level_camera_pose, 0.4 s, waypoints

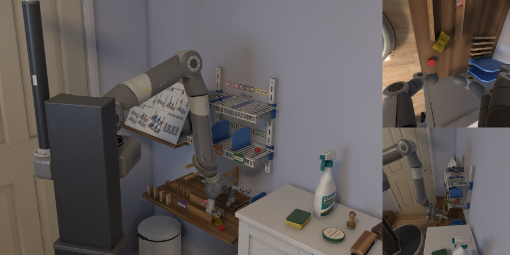R 144 1032 1821, 32 93 20, 69 -37 61, 30, tips 0 -29 158, 30 122 159, 0 24 160, -30 125 157. Base. Camera 1131, 0 34 94, 100 0 0
R536758705532593520569463561030t500500500i500500500m500500500r500500500 B500500500

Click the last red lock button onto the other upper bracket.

R533767703502600501559498581028t500502499i500504496m500501501
